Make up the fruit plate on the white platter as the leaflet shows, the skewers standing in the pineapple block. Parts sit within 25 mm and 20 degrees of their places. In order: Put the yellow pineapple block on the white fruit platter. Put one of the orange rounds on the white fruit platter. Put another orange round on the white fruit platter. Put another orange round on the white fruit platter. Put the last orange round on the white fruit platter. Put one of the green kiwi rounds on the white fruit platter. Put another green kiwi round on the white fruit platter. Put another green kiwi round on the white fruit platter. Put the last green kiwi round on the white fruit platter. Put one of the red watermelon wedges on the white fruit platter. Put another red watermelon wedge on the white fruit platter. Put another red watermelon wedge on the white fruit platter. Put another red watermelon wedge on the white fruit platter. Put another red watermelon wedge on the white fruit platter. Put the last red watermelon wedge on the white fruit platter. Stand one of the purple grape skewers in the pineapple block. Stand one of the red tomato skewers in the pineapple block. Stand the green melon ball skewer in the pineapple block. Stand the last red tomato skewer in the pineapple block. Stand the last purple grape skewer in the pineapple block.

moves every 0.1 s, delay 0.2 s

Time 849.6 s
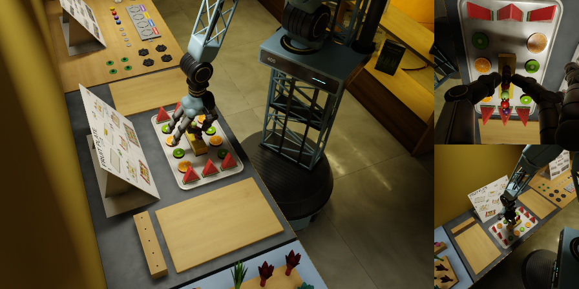C549 R484745485500600502408500462015t500479676i530605671m500518678r470605671e532574512

R500510500
R500508500
R500506500
R501504500
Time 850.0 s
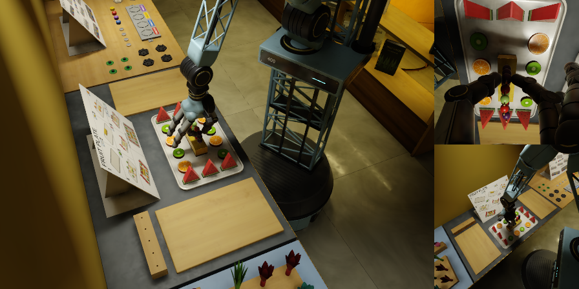C549 R484749485500600502408501462015t500479676i530605671m500518678r470605671e530577510

hold
R500500500
hold
Rt500503499m500496499
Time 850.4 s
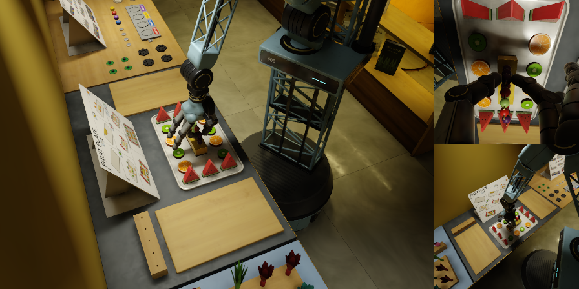C549 R485751485500600502408501462015t500479676i530605671m500518678r470605671e528578509

R500499500t500501500m500499500
Rt500499500m500501500
R500499500
Rt500499500m500501500
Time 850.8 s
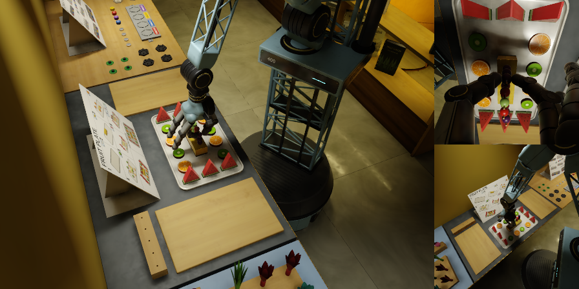C549 R484751485500600502408500462016t500479676i530605671m500519678r470605671e529578510

R500498500t500499500
R500496500t500496500m500503500
R500488500t500493500i500506496m500507500r500506496
R501478501t500490500i500512492m500510500r500512492
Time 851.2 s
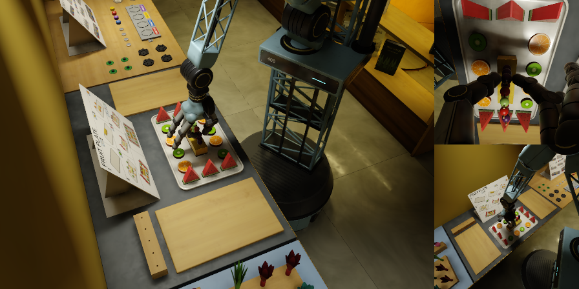C549 R484750485500600502408500462019t500478676i530605671m500520678r470605671e529577510

R504465502t500489500i500515489m500512500r500514490
R510458504i500513490r500512491
R518459508m500505500r500509493
R523466510i500505496
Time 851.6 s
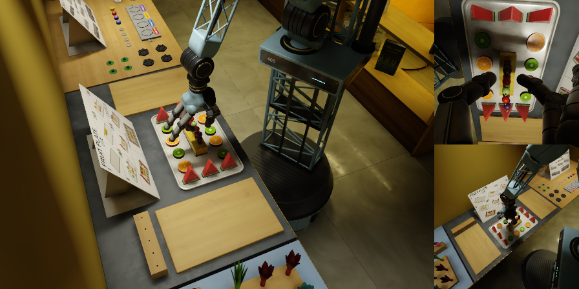C549 R486739486500600501408500462039t500468676i530617663m500531678r470617663e535572515

R522477510
R516487507t500499500r500501499
R508495503
R503499501
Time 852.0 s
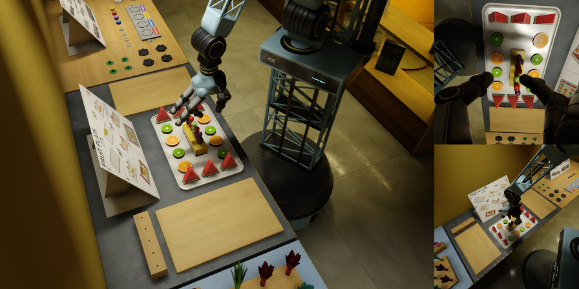C549 R495726490499600501408500462046t500465676i530624657m500534678r470624657e550563526

hold
R500500500
hold
hold
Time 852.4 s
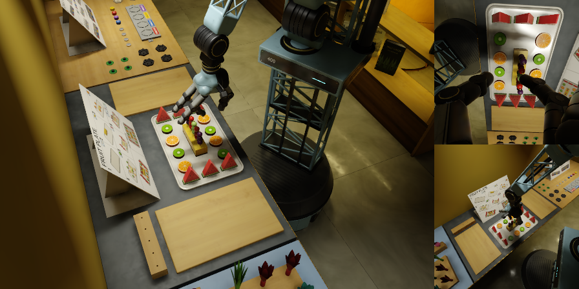C549 R496725490500600502408500462046t500464676i530624657m500534678r470625657e552562527

hold
hold
hold
hold
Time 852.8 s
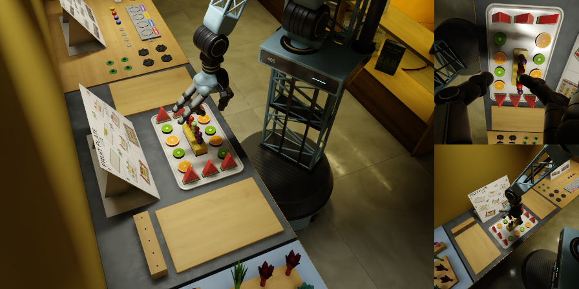C549 R496725490500600502408500462046t500464676i530624657m500534678r470625657e551562527

hold
hold
hold
hold
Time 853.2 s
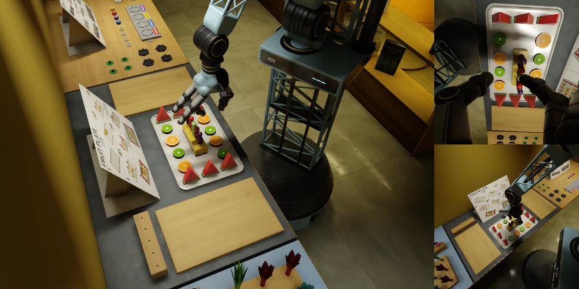C549 R496725490500600502408500462046t500464676i530624657m500534678r470625657e551562527

done
